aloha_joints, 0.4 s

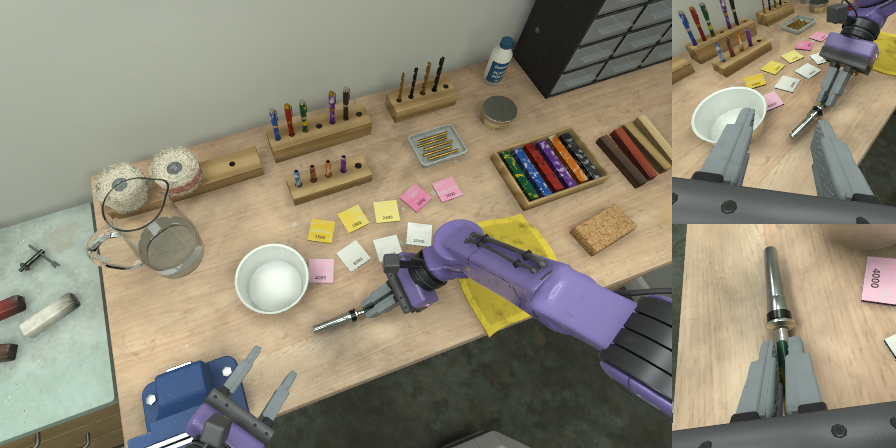R joints 139 -11 -24 111 112 -66 70, 559 -247 25, 48 51 -72, 72 -70 -2, 10. L joints 91 14 96 48 127 75 -107, 648 -62 174, -2 -92 -39, -96 13 -25, 50. Torso joints 680. Camera 514 -24 818, 20 -40 -89, -91 -42 -2
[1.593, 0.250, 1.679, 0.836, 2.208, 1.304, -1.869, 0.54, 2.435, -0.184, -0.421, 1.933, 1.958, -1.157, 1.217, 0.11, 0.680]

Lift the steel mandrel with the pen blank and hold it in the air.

[1.605, 0.260, 1.681, 0.855, 2.208, 1.302, -1.850, 0.53, 2.569, -0.212, -0.415, 1.806, 1.612, -1.213, 1.587, 0.00, 0.681]
